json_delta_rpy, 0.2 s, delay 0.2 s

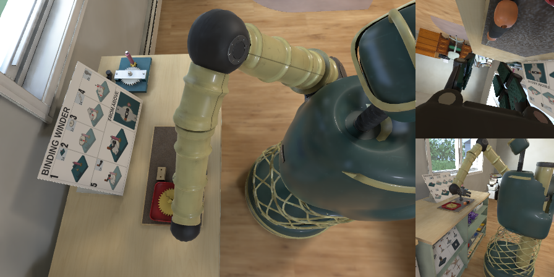R 511 37 865, -1 -91 -40, 100 -2 1, 50. Base. Camera 395 270 1668, 8 -37 -93, -100 -2 -8

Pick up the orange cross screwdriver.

{"arm": {"position": {"x": 0.2, "y": 0.4, "z": -8.0}}}
